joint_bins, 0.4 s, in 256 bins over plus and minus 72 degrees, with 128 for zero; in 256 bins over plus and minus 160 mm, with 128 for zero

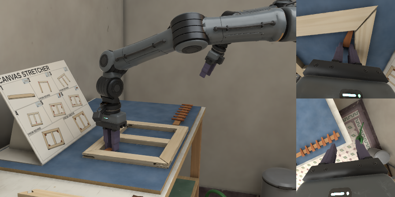R joints 103 43 -107 105 -65 -14 -35, 578 -210 181, 43 3 -90, 8 -100 0, 60. L joints 86 46 -115 52 -66 16 14, 563 497 26, -1 -2 -100, 100 7 -1, 19. Torso joints 460. Base. Camera -166 1288 460, 57 -78 -24, -81 -59 1

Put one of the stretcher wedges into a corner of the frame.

128 128 128 128 128 128 128 162 128 128 128 128 128 128 127 40 128 128 128 128
